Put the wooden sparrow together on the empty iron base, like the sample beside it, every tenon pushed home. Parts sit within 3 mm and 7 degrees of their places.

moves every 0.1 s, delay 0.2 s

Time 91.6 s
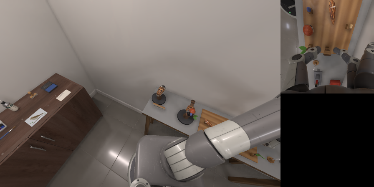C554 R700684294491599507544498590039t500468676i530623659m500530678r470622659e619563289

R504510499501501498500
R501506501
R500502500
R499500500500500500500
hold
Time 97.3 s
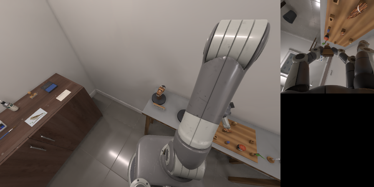C554 R636664312556569455537528589020t500478676i530605672m500521677r470596676e556534311

R456491519496489484500
R455493519497488484500
R454495519498487484500
R453496520499486485500
R453498519500485486500
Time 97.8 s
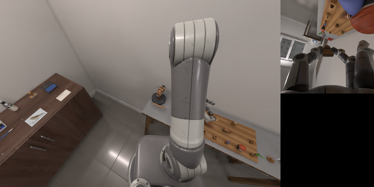C554 R612659323582547466525524594020t500478676i530605672m500521677r470596676e533535315

R452499519500484487500
R451502519500483489500
R450506519500481491500
R451509519500480493500
R452512519501479495500
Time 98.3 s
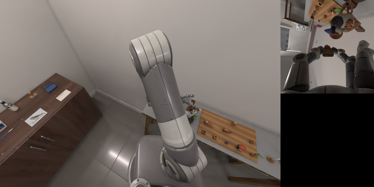C554 R586658334596526494500520598020t500478676i530605672m500521677r470596676e509543316

R452515520502478497500
R453517520503478499500
R454519520504478501500
R455521521504478503500
R456522523504478505500
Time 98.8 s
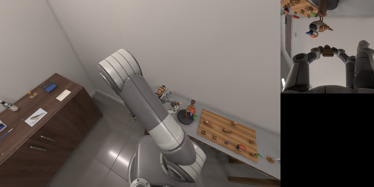C554 R560665346592519534462517591020t500478676i530605672m500521677r470596676e487554311

R457524523504478506500
R460524523504479507500e482519495
R463523523503480507500
R471520520502483507500
R480515516502487505500
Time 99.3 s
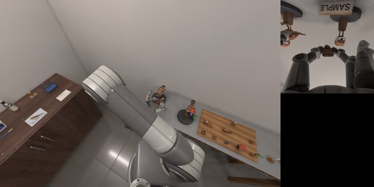C554 R538677358572522566431506572020t500478676i530605672m500521677r470596676e474564306

R492509514501492503500
R503504512
R507501508
hold
R500500500
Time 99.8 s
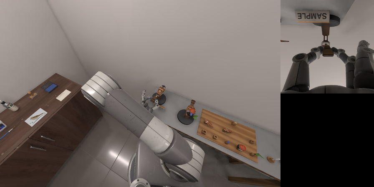C554 R529684368556524579418499558020t500478676i530605672m500521677r470596676e469571307

hold
hold
R502500500
R503500501
R504501502
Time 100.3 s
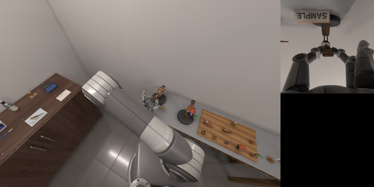C554 R529684368555524580418499557020t500478676i530605672m500521677r470596676e470571307

R503501503
R503500504501500500500
R503500504
R504501505
R505501506
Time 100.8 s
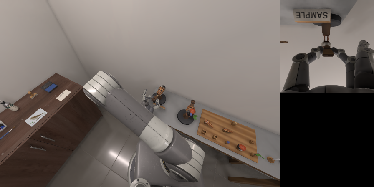C554 R531685370556524580418499557020t500478676i530605672m500521677r470596676e470572309

R505501506
R504501505499500501500
hold
R501500501500500500500
hold
